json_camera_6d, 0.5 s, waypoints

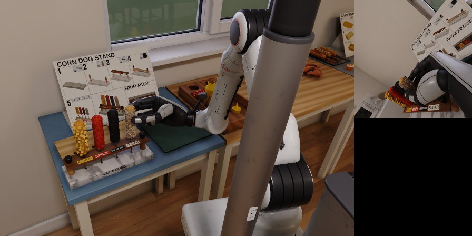R -152 -9 1001, -85 27 -46, -53 -53 67, 29, tips 22 40 177, 30 90 178, 6 89 178, -14 57 94, -30 56 85. Base. Camera 749, 4 -82 -56
{"arm": {"position": [-0.152, -0.009, 1.001], "rotation": [0.065, -0.808, -0.586, -0.531, -0.525, 0.665], "gripper": 0.029, "thumb": [0.022, 0.040, 0.177], "index": [0.030, 0.090, 0.178], "middle": [0.006, 0.089, 0.178], "ring": [-0.014, 0.057, 0.094], "little": [-0.030, 0.056, 0.085]}, "base": [0.000, 0.000, 0.000]}

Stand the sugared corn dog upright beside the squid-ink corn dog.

{"arm": {"position": [-0.152, -0.006, 1.004], "rotation": [0.063, -0.807, -0.587, -0.530, -0.525, 0.666], "gripper": 0.014, "thumb": [0.020, 0.042, 0.175], "index": [0.030, 0.088, 0.176], "middle": [0.006, 0.090, 0.176], "ring": [-0.014, 0.057, 0.094], "little": [-0.030, 0.056, 0.084]}, "base": [0.000, 0.000, 0.000]}
